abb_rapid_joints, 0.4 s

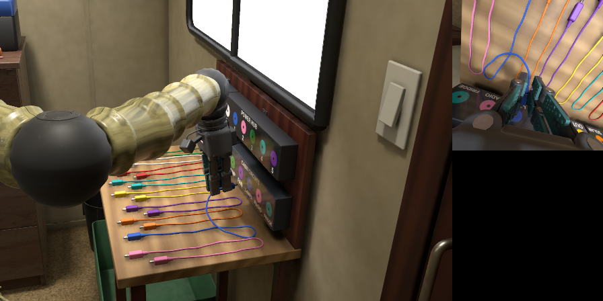R joints 121 80 56 117 -94 -80 52, 625 -499 842, 13 -5 -99, 28 96 -1, 12. Torso joints 523. Camera -18 -1250 1366, 60 69 -41, 76 -65 4
MoveAbsJ [121.3,80.3,55.5,116.6,-93.6,-80.0,51.7], vmax, fine, tool0;
g_MoveTo 11.9;
Set_torso [523.4];

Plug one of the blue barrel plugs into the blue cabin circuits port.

MoveAbsJ [120.1,78.4,55.5,114.4,-94.0,-79.2,57.0], vmax, fine, tool0;
g_MoveTo 0.2;
